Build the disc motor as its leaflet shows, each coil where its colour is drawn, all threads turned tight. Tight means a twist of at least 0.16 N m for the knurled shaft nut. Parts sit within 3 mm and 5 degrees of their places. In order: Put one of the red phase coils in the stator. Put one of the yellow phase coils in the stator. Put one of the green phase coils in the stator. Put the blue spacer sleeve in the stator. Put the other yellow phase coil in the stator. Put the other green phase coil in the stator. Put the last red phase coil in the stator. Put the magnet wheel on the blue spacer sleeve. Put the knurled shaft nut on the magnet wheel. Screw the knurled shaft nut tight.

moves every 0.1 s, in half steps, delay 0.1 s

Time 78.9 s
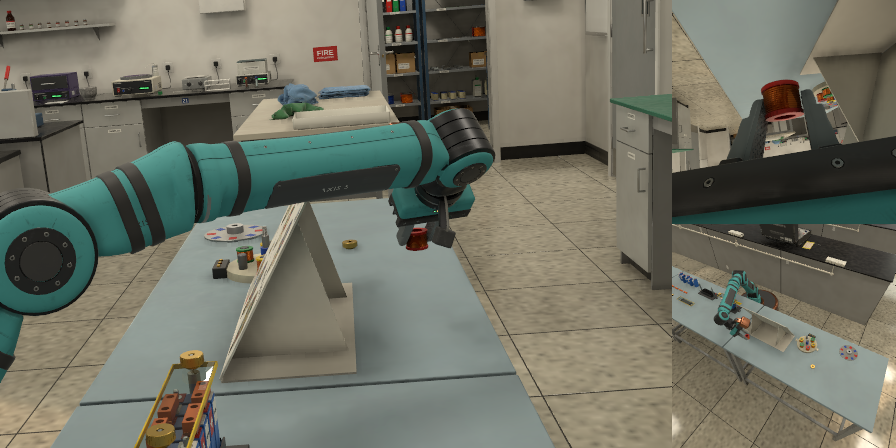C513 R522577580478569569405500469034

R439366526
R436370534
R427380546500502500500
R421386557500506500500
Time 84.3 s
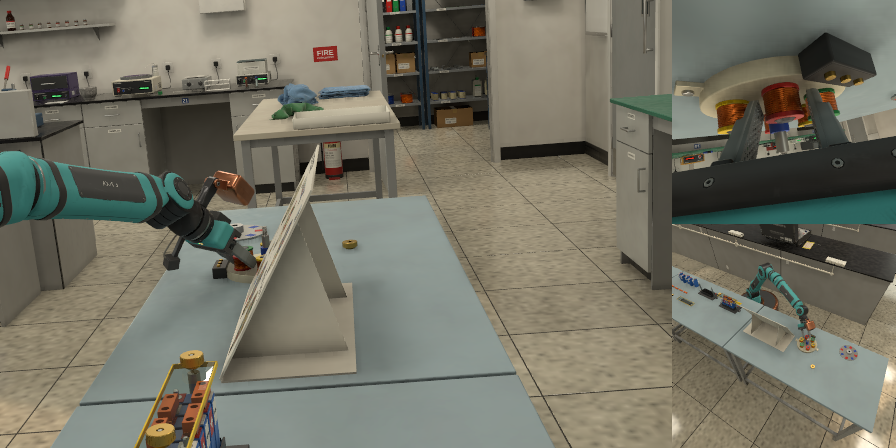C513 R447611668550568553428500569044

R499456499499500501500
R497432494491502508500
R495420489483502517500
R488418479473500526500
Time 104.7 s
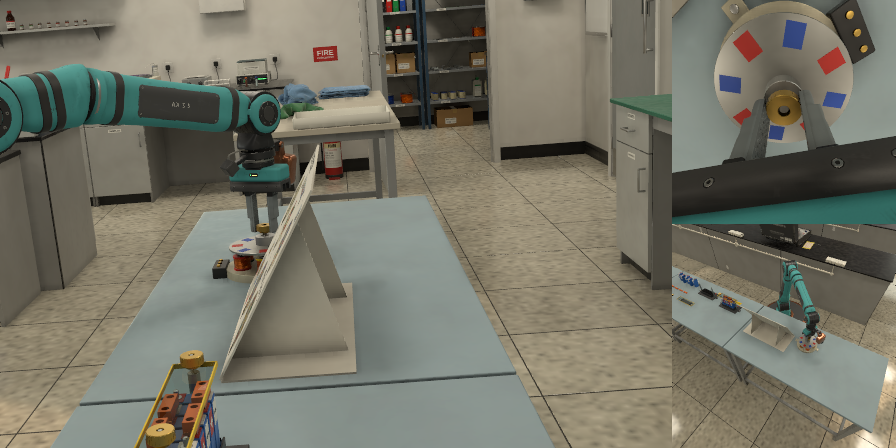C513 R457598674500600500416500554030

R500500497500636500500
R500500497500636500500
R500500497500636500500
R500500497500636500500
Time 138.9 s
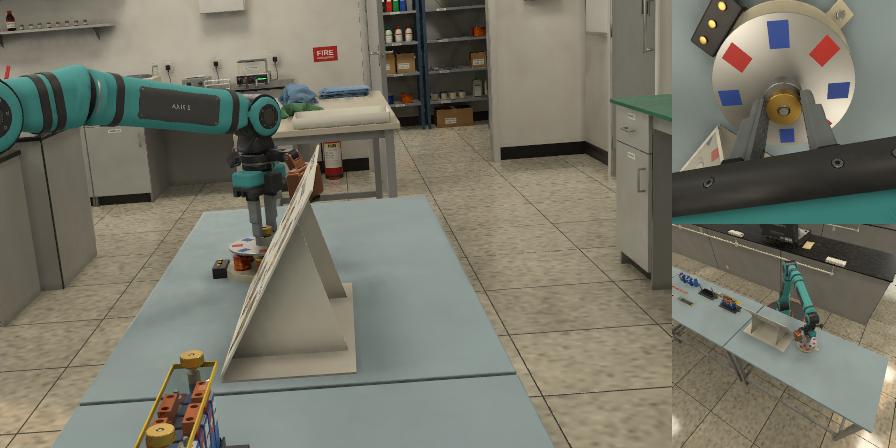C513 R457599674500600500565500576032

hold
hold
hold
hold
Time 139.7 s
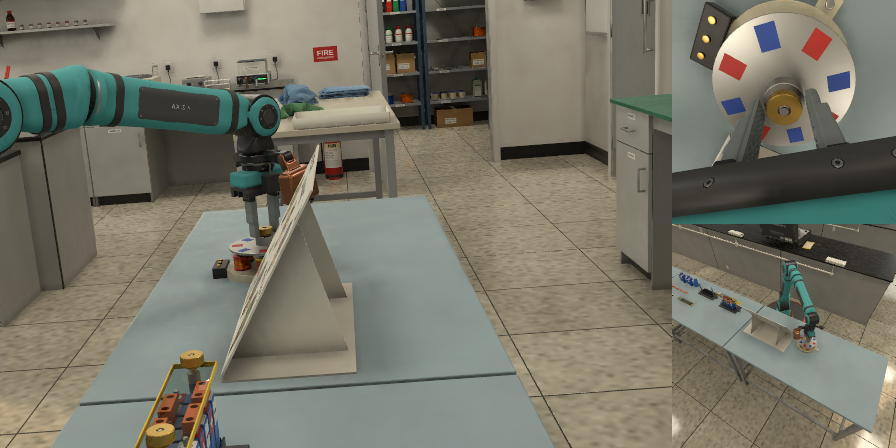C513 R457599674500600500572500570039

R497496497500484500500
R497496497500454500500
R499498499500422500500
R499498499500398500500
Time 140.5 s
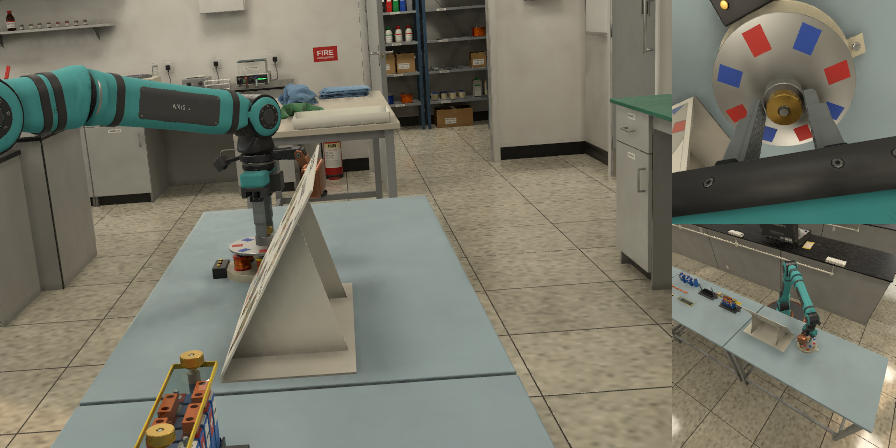C513 R457599673500600500502500600039

R497498497500444500500
hold
hold
R499496499
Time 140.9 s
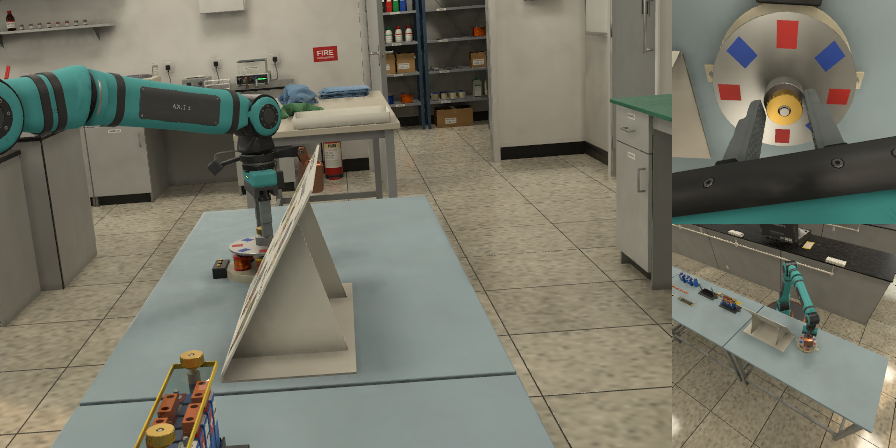C513 R457599673500600499470501596039

R499496499503500500461
hold
hold
R499496499500500500500
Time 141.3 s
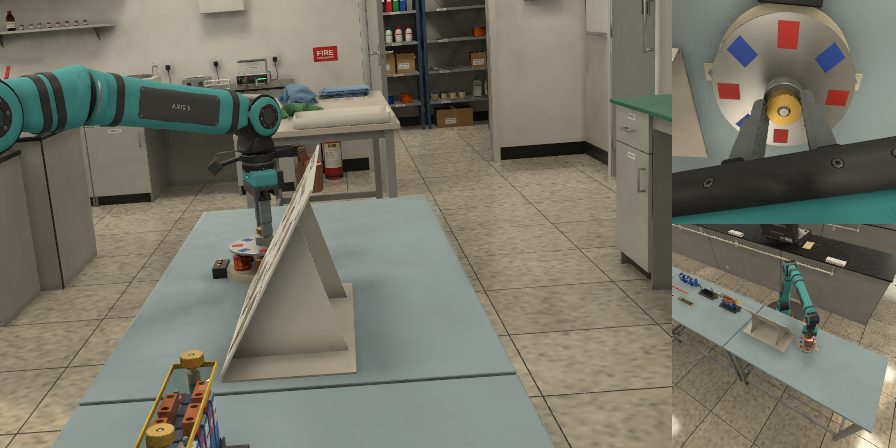C513 R457599674500600500470500595031

R499496499500516500500
R499496499500544500500
R497496497500570500500
R499496496500584500500
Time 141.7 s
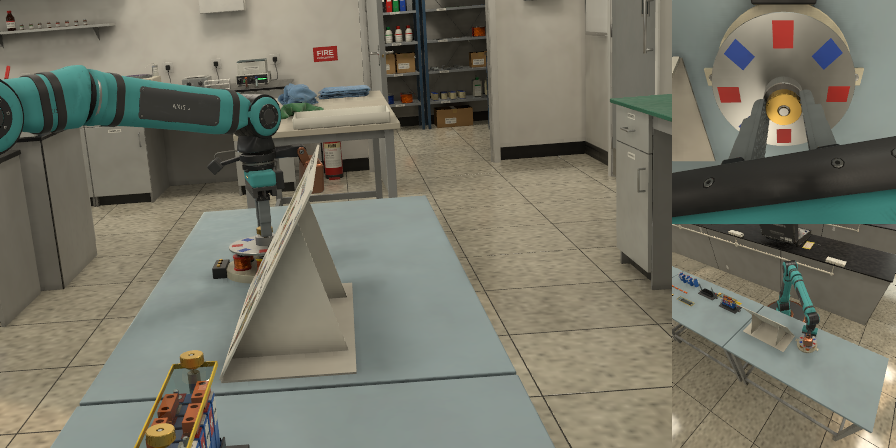C513 R457599674500600500488500599031

R499496496500582500500
R500496497500578500500
R500498497500568500500
R499498499500556500500
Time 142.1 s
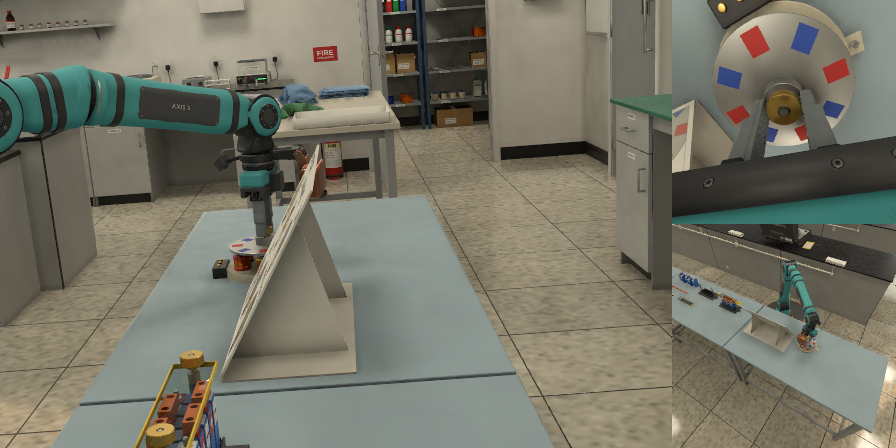C513 R457599674500600500531500595032

R497498497500540500500
hold
R497498497500512500500
hold
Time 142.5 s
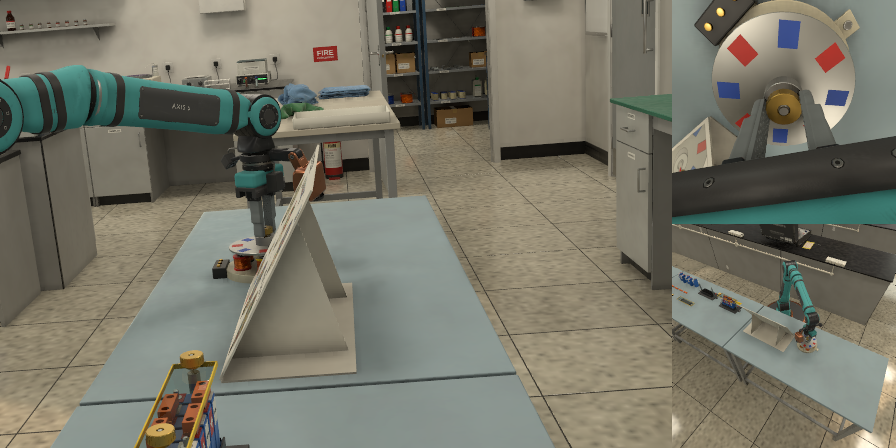C513 R457599674500600500546500589031

hold
hold
R497498497500504500511
hold
hold
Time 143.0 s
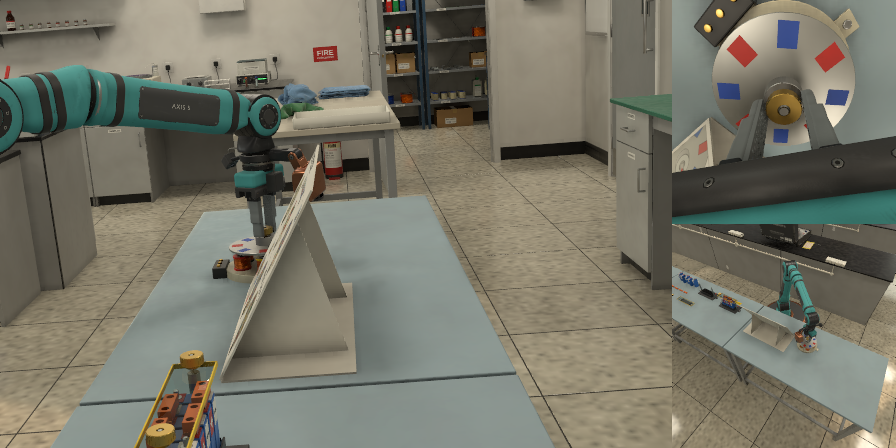C513 R457599673500600500547500588042

R499496499
hold
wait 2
R499480499
R499458499500500500523
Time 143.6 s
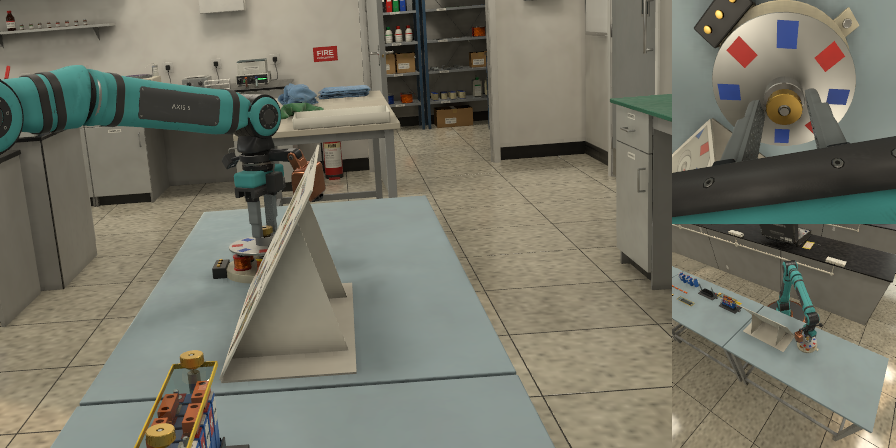C513 R457599673500600500548500588042

R499428499
R497406497500500500535
R497392497
R497388497500500500524
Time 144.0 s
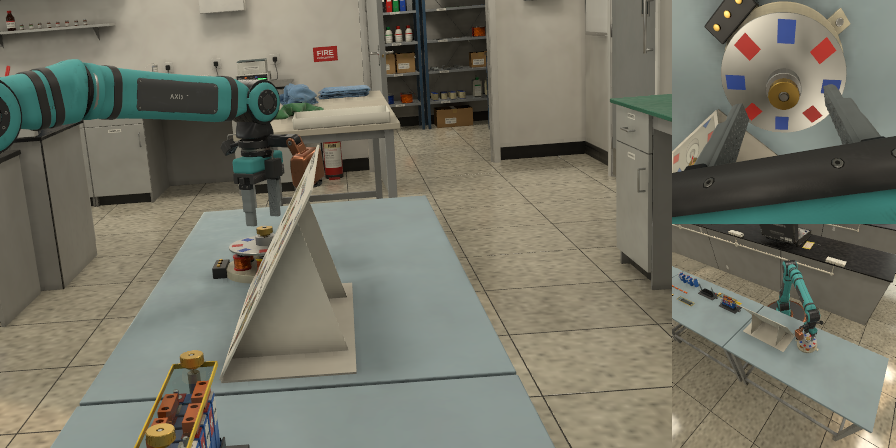C513 R457588674500600500548500588087

R499402499
R499424499
R499454499
hold
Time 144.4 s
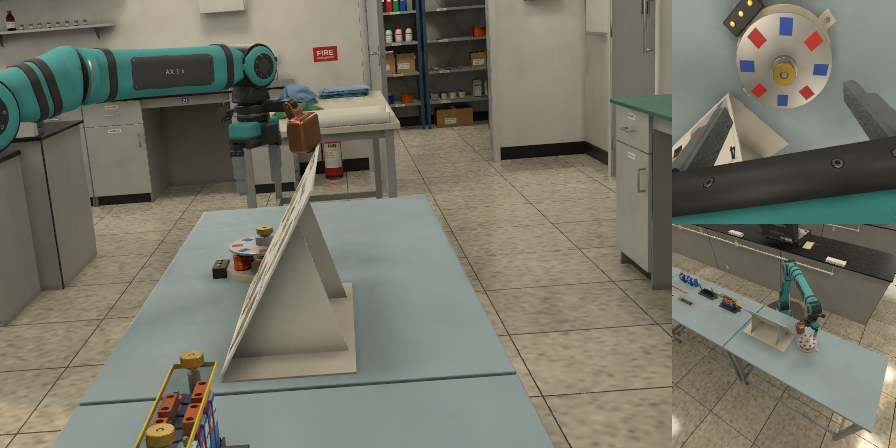C513 R457573674500600500548500588110

hold
hold
hold
hold
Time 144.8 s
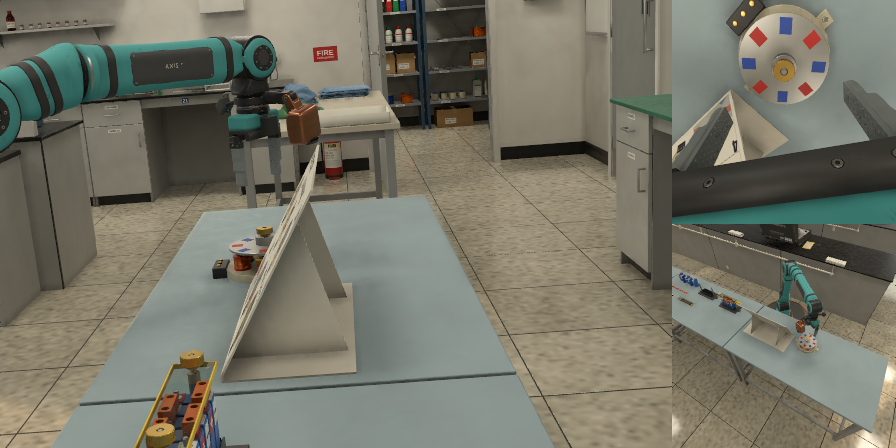C513 R457572674500600500548500588110

hold
hold
hold
hold
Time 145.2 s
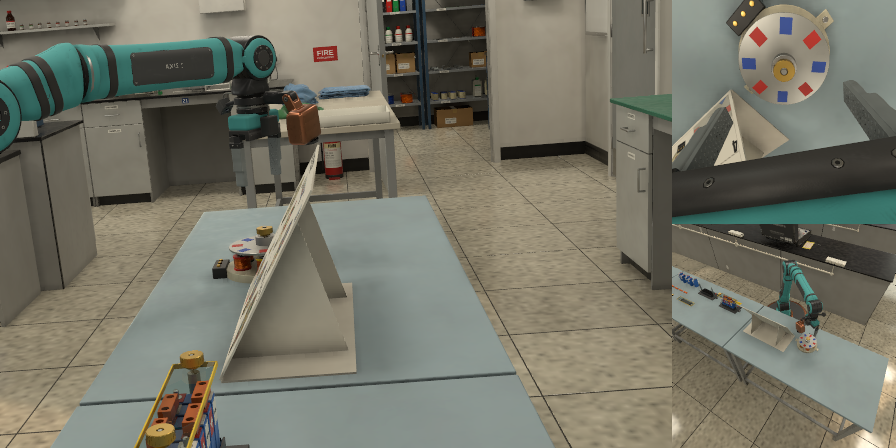C513 R457572674500600500548500588110

hold
hold
hold
hold
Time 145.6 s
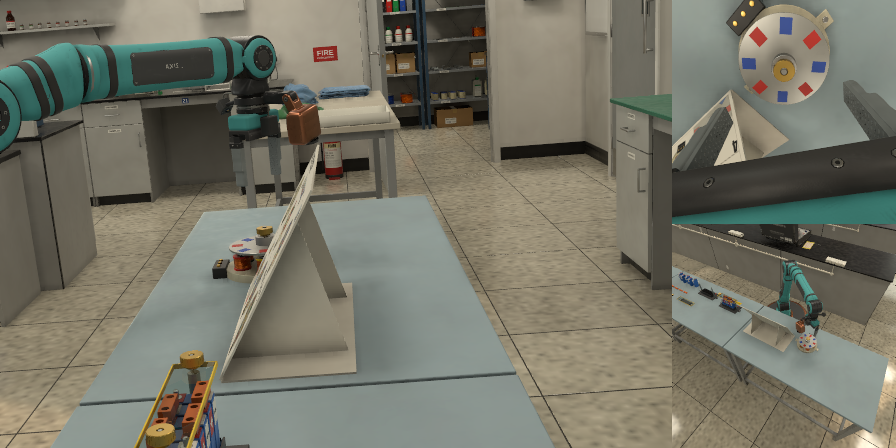C513 R457572674500600500548500588110

done
